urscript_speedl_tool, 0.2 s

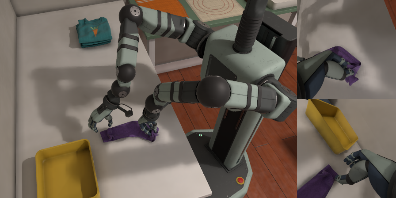R -186 920 627, 0 100 0, -91 0 -41, 44, tips 12 11 105, 17 67 105, 4 68 105, -11 68 103. L 17 967 644, 35 91 -23, 75 -42 -52, 0, tips 12 -29 105, 18 -41 105, 4 -41 105, -11 -39 102. Base. Camera 1001, 0 76 64, 100 0 0

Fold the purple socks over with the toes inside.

speedl(in_tool([0.000, 0.000, 0.000, 0.00, 0.00, 0.00]), a=5) # right
rq_move(115) # right
set_thumb([0.000, 0.000, 0.000]) # right
set_index([0.000, 0.000, 0.000]) # right
set_middle([0.000, 0.000, 0.000]) # right
set_ring([0.000, 0.000, 0.000]) # right
speedl(in_tool([0.002, -0.024, -0.009, 0.16, -0.01, -0.01]), a=5) # left
rq_move(255) # left
set_thumb([0.000, 0.000, 0.000]) # left
set_index([0.000, 0.000, 0.000]) # left
set_middle([0.000, 0.000, 0.000]) # left
set_ring([0.000, 0.000, 0.000]) # left
set_base([0.000, 0.000, 0.00])
